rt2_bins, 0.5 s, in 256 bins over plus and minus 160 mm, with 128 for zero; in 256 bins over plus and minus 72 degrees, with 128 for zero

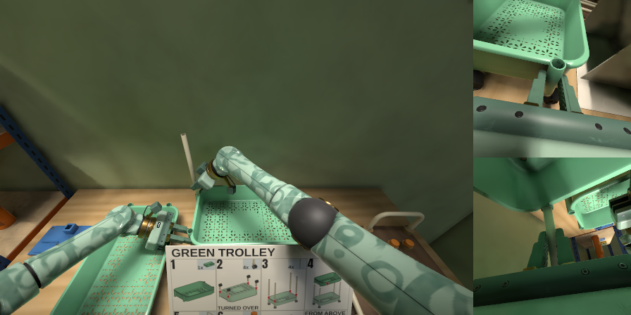R 592 154 968, 20 65 -73, -96 29 0, 14. L 437 156 884, 1 -90 -44, -100 -2 1, 21. Base. Head 0 38. Camera 128 0 1457, 79 0 -61, 0 -100 0

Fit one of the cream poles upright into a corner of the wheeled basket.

0 129 129 126 128 128 128 255 128 128 128 128 128 128 255 128 128 128 128 128
